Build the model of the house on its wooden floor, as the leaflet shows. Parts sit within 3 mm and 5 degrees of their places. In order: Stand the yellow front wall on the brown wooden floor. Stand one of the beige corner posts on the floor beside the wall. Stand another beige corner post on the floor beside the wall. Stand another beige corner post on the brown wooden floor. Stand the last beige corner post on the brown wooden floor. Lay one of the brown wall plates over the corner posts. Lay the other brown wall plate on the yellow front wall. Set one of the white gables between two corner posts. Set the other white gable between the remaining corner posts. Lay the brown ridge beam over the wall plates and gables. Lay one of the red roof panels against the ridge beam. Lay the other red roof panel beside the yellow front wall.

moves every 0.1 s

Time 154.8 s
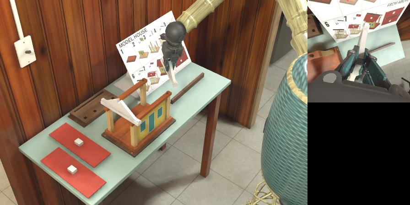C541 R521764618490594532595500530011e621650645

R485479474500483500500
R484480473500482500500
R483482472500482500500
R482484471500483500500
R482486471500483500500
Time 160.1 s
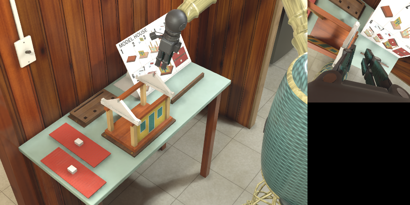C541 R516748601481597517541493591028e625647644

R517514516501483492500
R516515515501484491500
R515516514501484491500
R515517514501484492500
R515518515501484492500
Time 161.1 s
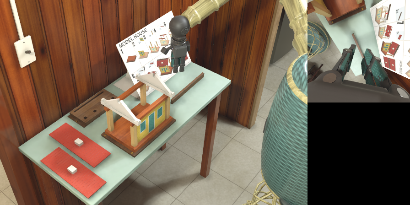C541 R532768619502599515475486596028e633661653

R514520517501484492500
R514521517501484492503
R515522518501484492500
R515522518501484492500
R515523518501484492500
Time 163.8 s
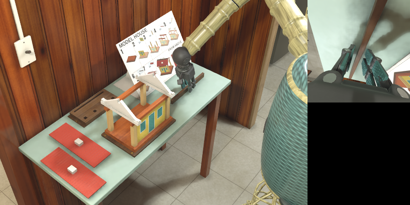C541 R548812640520595525422500562031e622679657

hold
R500499499
hold
hold
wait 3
R500487499
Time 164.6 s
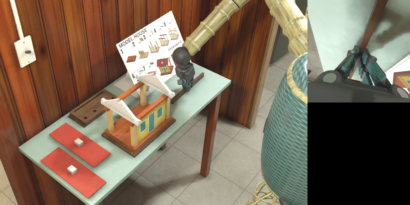C541 R548812640519595525421500562011e622679657

R499474498
R497460496501501501500
R494450495
R492446493501500501500
R491446492
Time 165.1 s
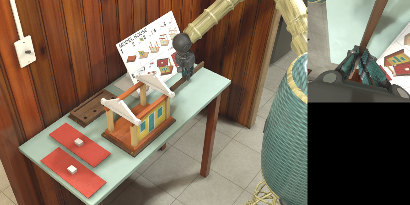C541 R546793638518595526422498562011e630669656

R490446491501500501500e509479493
R488446490502500501500e508479493
R487447489502500501500
R486447487502501502500
R485449484502501502500
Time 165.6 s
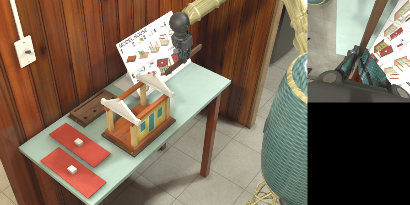C541 R539761632514595529422493562011e634656651

R484452481502500502500
R479458475503500503500
R474464468503500503500
R470474462503500503500
R467483459503501503500e463483479
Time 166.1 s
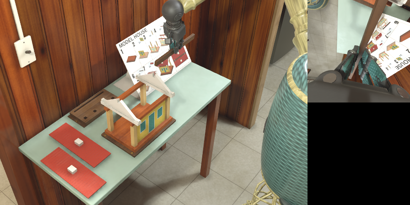C541 R527739617509594534423485562011e625642641

R465490458503500504500
R465495458502500504500
R465496458502500504500
R466498457503500504500
R466500456503500504500
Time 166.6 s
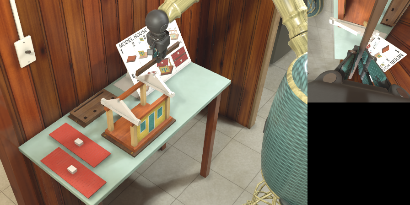C541 R508736593504592539425477561011e602635626

R466503457502500504500
R467507459502500504500
R469511462503500504500
R476516470502500503500
R484521480501500502500
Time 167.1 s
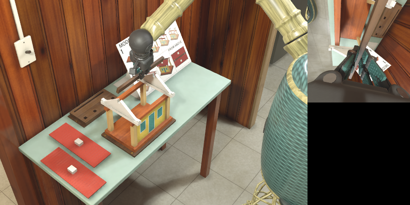C541 R493740573499590543426470560011e580634609

R493520492
R499514499500500501500
R501507500
hold
hold
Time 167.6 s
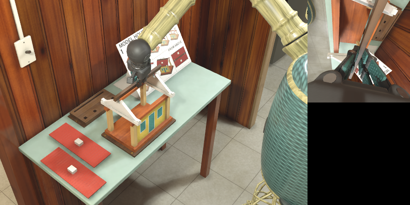C541 R490748569497590544427469561011e575637607

hold
hold
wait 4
R500501501
R500503501
R500505500501500500500
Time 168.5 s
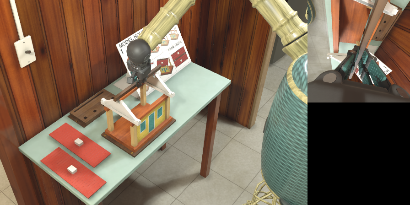C541 R490748569497590544427469561011e575638607

R500505499
R501505499
R502502499
R502500499499500499500
R500500499495500495500
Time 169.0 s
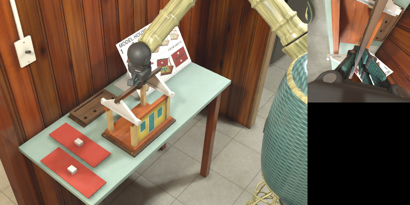C541 R491750569498590544427469560011e574638607

R498501501491500490500
R497502503490500488500
R497502503491500489500
R497502501492500491500
R498502501493500493500
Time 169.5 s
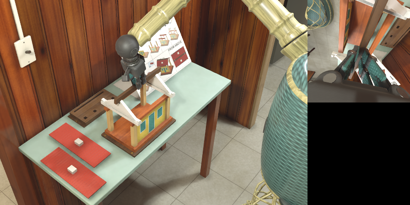C541 R489751570514594530423492563011e572647613

R499504501
R499505501499500499500
R500504499
R500503499
R500503500
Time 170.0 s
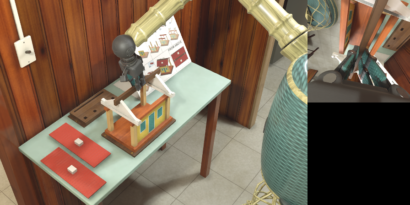C541 R489754570519595525423499564011e571649614

R500503500
hold
hold
hold
R500501500500500500517
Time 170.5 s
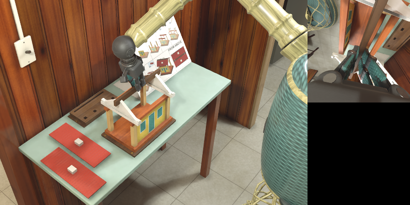C541 R489754571519595526423499564012e571650614

hold
hold
hold
hold
hold
R500487500
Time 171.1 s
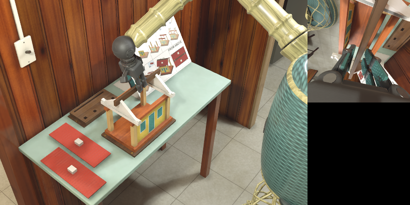C541 R489754571519595526423499564028e571650614

R499475499
R493471497500504502500
R486475495500508504500
R477484492500512506500
R471493490499515507503
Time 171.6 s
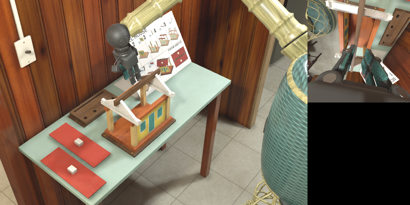C541 R481742568516596522433494574029e571645611

R469498489499516507500
R469501490499517508500
R469503490500517509500
R470505490500516509500
R471509488499516508500
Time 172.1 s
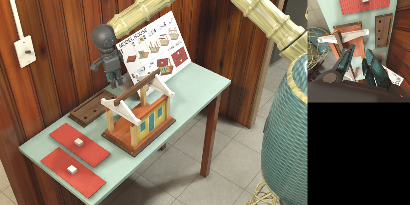C541 R464743562508598517461487591031e563648603

R471513488499517508504
R472517489499517509500
R473520488500516509506
R474523487500516509500
R474524486499517509500
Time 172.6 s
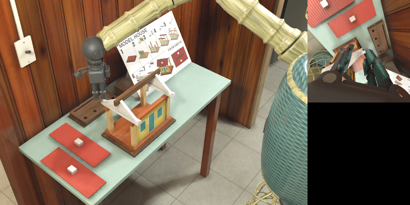C541 R449754555498599514494486599037e554654594

R476526487499517509500
R477528488499516509503
R477528489499516509500
R478529490500517508500
R480531491500517508500
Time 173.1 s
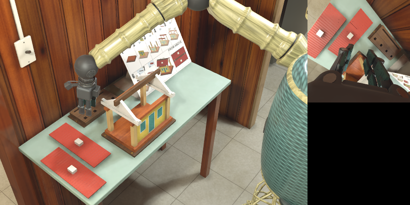C541 R437767549489598515524489596040e545662585

R481532492499516509500
R481533494499516509500
R481535494500516509500
R482539493500516509500
R484541493500515508500e485521476
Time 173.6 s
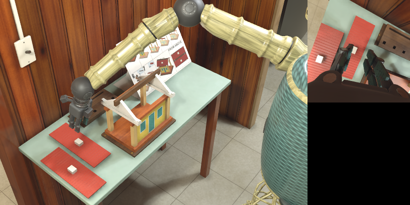C541 R426788545478596518556497583040e536672574

R489538496500511506500
R493534498500506504500
R497525500500503502500
R500516500
R501507500
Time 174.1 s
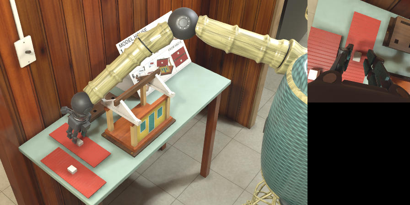C541 R423802544475595520564500577040e532682568

hold
hold
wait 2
R500508500
R499516500
R499517499
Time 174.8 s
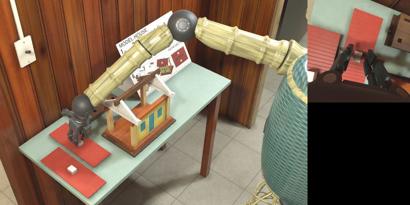C541 R423806544475595520563500577040e531685568

R500511500
R501505500
hold
R500500500
R500500500500500500460
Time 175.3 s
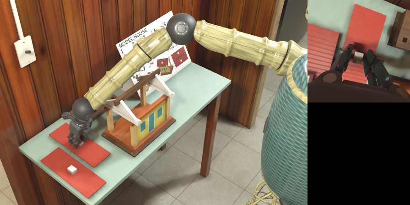C541 R423809544475595520563500577040e530687568

hold
hold
hold
hold
hold
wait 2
